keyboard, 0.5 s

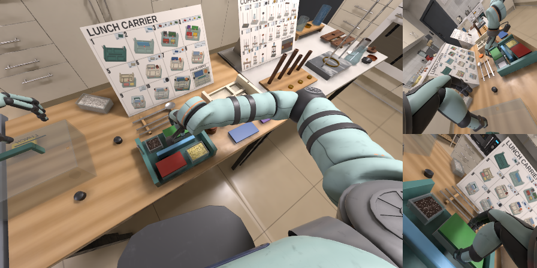R -55 461 287, 0 100 -1, -54 1 84, 47, tips 12 7 104, 18 66 105, 3 66 105. L -362 295 176, 0 100 0, -53 0 -85, 57, tips 13 -4 105, 18 -74 105, 4 -74 105. Base. Camera 508, 6 86 50, 100 -6 0

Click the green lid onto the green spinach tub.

R> f9 x16 thumb 2 6 -2 index -1 -3 -1 middle 0 -1 0 L> x1
